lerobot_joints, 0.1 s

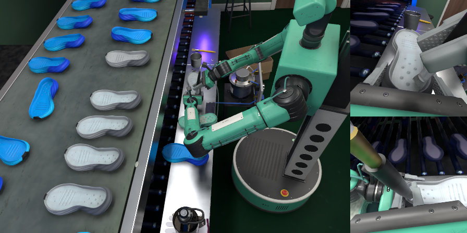R joints 32 25 -58 118 5 -73 44, 570 -18 810, 74 29 -61, 38 -92 3, 15. L joints 62 30 -101 88 -25 8 -94, 591 -47 721, 25 -88 -40, -96 -27 -1, 92. Torso joints 572. Base. Camera 151 981 1920, 32 -53 -78, -92 -38 -11
{"right_j1.pos": 31.8, "right_j2.pos": 24.6, "right_j3.pos": -57.6, "right_j4.pos": 118.2, "right_j5.pos": 5.0, "right_j6.pos": -73.5, "right_j7.pos": 44.0, "right_grip.pos": 13, "left_j1.pos": 62.3, "left_j2.pos": 30.3, "left_j3.pos": -100.5, "left_j4.pos": 88.4, "left_j5.pos": -25.2, "left_j6.pos": 7.7, "left_j7.pos": -94.2, "left_grip.pos": 84, "t1.pos": 571.9, "forward.pos": 0.0, "left.pos": 0.0, "turn_left.pos": 0.0}

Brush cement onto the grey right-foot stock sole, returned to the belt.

{"right_j1.pos": 34.6, "right_j2.pos": 22.7, "right_j3.pos": -57.3, "right_j4.pos": 113.2, "right_j5.pos": 7.5, "right_j6.pos": -71.2, "right_j7.pos": 43.1, "right_grip.pos": 0, "left_j1.pos": 62.4, "left_j2.pos": 30.2, "left_j3.pos": -100.6, "left_j4.pos": 88.4, "left_j5.pos": -25.2, "left_j6.pos": 7.7, "left_j7.pos": -94.1, "left_grip.pos": 84, "t1.pos": 571.8, "forward.pos": 0.0, "left.pos": 0.1, "turn_left.pos": 0.0}
